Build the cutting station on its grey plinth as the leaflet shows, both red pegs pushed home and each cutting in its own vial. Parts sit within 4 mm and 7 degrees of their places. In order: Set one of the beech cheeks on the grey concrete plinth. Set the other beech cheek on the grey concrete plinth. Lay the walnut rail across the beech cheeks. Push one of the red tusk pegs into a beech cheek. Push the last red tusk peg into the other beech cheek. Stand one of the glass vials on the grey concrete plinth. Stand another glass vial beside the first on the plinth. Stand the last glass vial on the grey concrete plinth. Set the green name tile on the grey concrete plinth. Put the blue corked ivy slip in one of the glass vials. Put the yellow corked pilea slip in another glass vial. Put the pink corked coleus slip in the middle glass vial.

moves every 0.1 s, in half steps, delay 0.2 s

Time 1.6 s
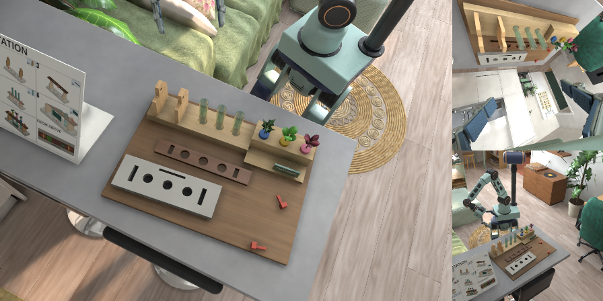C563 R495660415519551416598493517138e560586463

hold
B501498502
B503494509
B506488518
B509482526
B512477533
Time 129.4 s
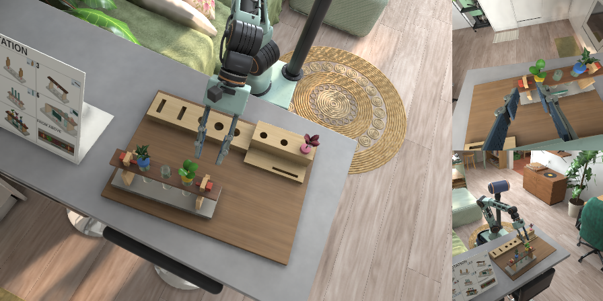C563 R510690343481579441404497527042e532645471

R593528542519498513500
R582524562507500515500e473506532
R576520573498500514500e452512550
R576516578490498511500e447518559
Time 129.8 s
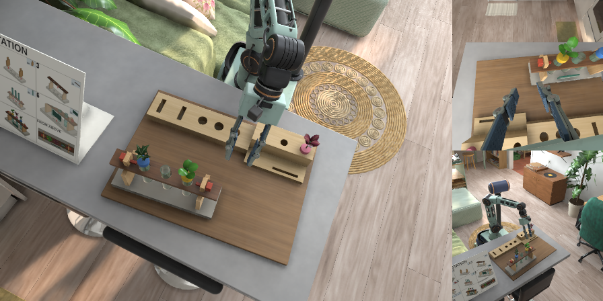C563 R533696349477588458403484521046e538643466

R574514578485494507500e447524563
R574512578480490500500e443530563
R576512573477484493500e438536563
R581512564477478488500e438540556
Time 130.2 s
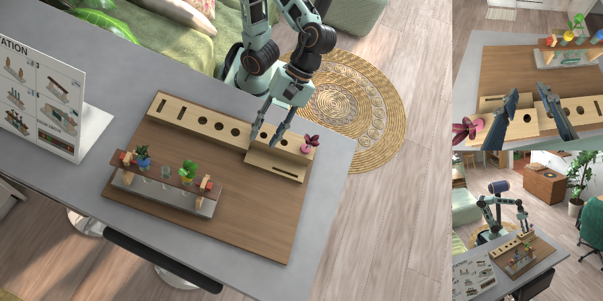C563 R548699364471582451405478520046e529647476

R577512551479476483500e443540545
R580512537480476480500e451536533
R579512524483476481500e464526518
R570514506486480484500e480514504
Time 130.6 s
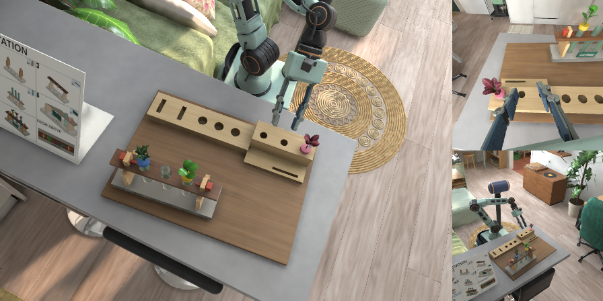C563 R566701379487572432401490508046e514657490

R550510489491488489500e498498495
R528506483497494493500
R511504491
hold
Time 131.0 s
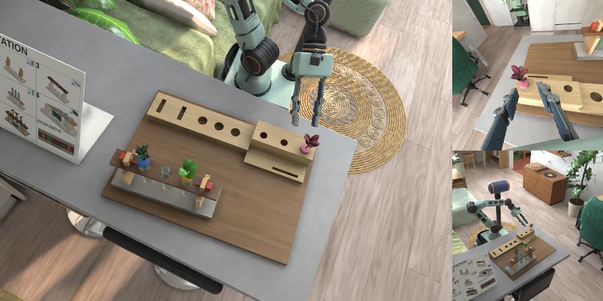C563 R580704379502565424400499497046e513657490

hold
R501514482500498500500
R503530463
R504540455
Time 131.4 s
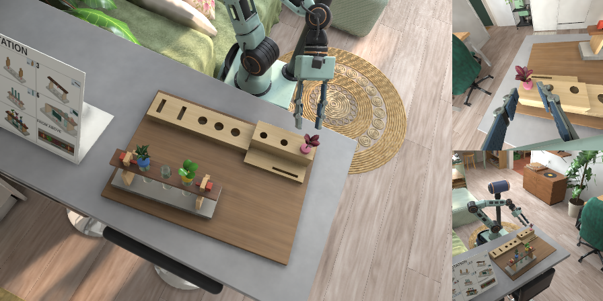C563 R580704378503565424400500496046e514657489

R502540455
R502532464
R500522476
R500510489
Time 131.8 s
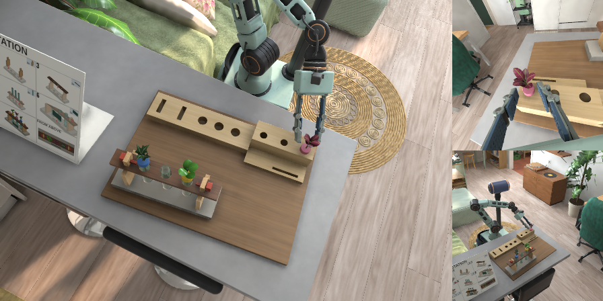C563 R581712368503566425400500496046e522651485

hold
hold
R500498500499500498481
hold
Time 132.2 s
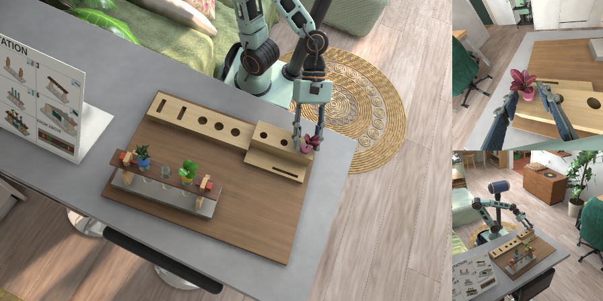C563 R581714366503565424400500496046e523651484

R499500498500500500500
hold
hold
hold
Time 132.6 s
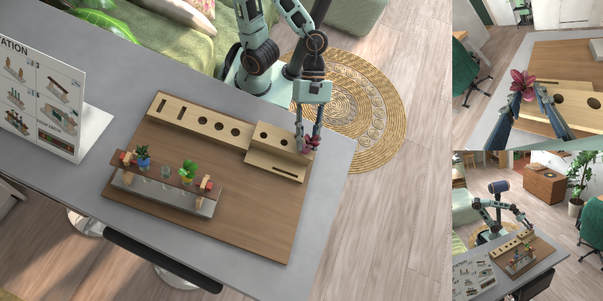C563 R581714366504565424400501495030e523651484

R500482500
R500464500e485506496
R501452502e482506495
R502450499e488504497
